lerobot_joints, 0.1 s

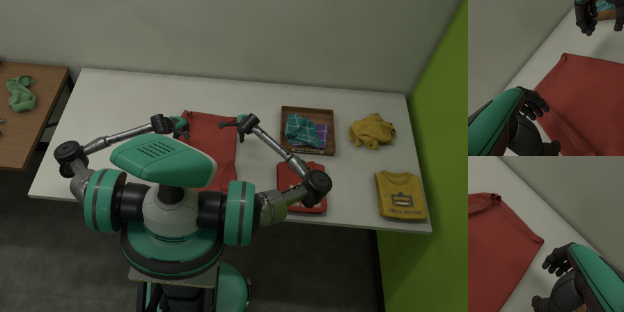R joints 67 56 -62 113 49 -71 47, 538 -174 907, -1 1 -100, 99 14 -1, 48, tips 15 15 124, 21 78 125, 4 78 125, -12 79 121, -27 81 109. L joints 70 46 -68 120 45 -76 50, 492 71 911, 2 0 -100, -94 34 -2, 50, tips 15 -14 124, 21 -80 125, 4 -79 125, -12 -80 121, -28 -82 109. Torso joints 231. Base. Camera -514 -212 2262, 57 3 -82, 9 -100 2
{"right_j1.pos": 67.3, "right_j2.pos": 55.7, "right_j3.pos": -62.4, "right_j4.pos": 113.4, "right_j5.pos": 49.4, "right_j6.pos": -71.3, "right_j7.pos": 47.2, "right_grip.pos": 50, "right_thumb_x.pos": 14.8, "right_thumb_y.pos": 15.5, "right_thumb_z.pos": 124.1, "right_index_x.pos": 21.0, "right_index_y.pos": 78.2, "right_index_z.pos": 125.2, "right_middle_x.pos": 4.1, "right_middle_y.pos": 78.4, "right_middle_z.pos": 125.4, "right_ring_x.pos": -12.1, "right_ring_y.pos": 78.8, "right_ring_z.pos": 121.1, "right_little_x.pos": -27.1, "right_little_y.pos": 80.5, "right_little_z.pos": 108.9, "left_j1.pos": 70.1, "left_j2.pos": 45.9, "left_j3.pos": -68.0, "left_j4.pos": 120.0, "left_j5.pos": 44.8, "left_j6.pos": -75.6, "left_j7.pos": 49.9, "left_grip.pos": 52, "left_thumb_x.pos": 15.1, "left_thumb_y.pos": -14.4, "left_thumb_z.pos": 123.9, "left_index_x.pos": 21.1, "left_index_y.pos": -79.6, "left_index_z.pos": 124.8, "left_middle_x.pos": 3.7, "left_middle_y.pos": -79.4, "left_middle_z.pos": 125.2, "left_ring_x.pos": -12.4, "left_ring_y.pos": -79.7, "left_ring_z.pos": 121.3, "left_little_x.pos": -27.5, "left_little_y.pos": -82.0, "left_little_z.pos": 108.9, "t1.pos": 231.0, "forward.pos": 0.0, "left.pos": 0.0, "turn_left.pos": 0.0}

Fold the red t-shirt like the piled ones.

{"right_j1.pos": 68.8, "right_j2.pos": 49.8, "right_j3.pos": -62.8, "right_j4.pos": 105.4, "right_j5.pos": 46.9, "right_j6.pos": -72.1, "right_j7.pos": 47.4, "right_grip.pos": 50, "right_thumb_x.pos": 14.9, "right_thumb_y.pos": 15.3, "right_thumb_z.pos": 124.1, "right_index_x.pos": 21.0, "right_index_y.pos": 78.3, "right_index_z.pos": 125.2, "right_middle_x.pos": 4.2, "right_middle_y.pos": 78.6, "right_middle_z.pos": 125.4, "right_ring_x.pos": -12.1, "right_ring_y.pos": 78.9, "right_ring_z.pos": 121.2, "right_little_x.pos": -27.1, "right_little_y.pos": 80.7, "right_little_z.pos": 108.9, "left_j1.pos": 69.1, "left_j2.pos": 44.1, "left_j3.pos": -69.1, "left_j4.pos": 124.7, "left_j5.pos": 44.3, "left_j6.pos": -76.8, "left_j7.pos": 50.2, "left_grip.pos": 52, "left_thumb_x.pos": 15.2, "left_thumb_y.pos": -14.1, "left_thumb_z.pos": 123.9, "left_index_x.pos": 21.1, "left_index_y.pos": -79.8, "left_index_z.pos": 124.8, "left_middle_x.pos": 3.8, "left_middle_y.pos": -79.8, "left_middle_z.pos": 125.2, "left_ring_x.pos": -12.4, "left_ring_y.pos": -79.8, "left_ring_z.pos": 121.3, "left_little_x.pos": -27.6, "left_little_y.pos": -82.2, "left_little_z.pos": 108.9, "t1.pos": 230.9, "forward.pos": -0.1, "left.pos": 0.0, "turn_left.pos": 0.0}
